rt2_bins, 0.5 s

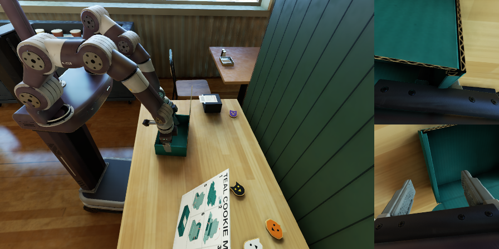R 487 -116 896, 5 23 -97, -4 97 23, 84. L 491 126 800, 45 1 -89, -2 100 0, 13. Base. Camera 598 -668 1545, -4 72 -69, 100 9 3

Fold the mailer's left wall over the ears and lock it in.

0 129 129 127 128 128 128 26 130 129 138 127 133 128 232 128 128 128
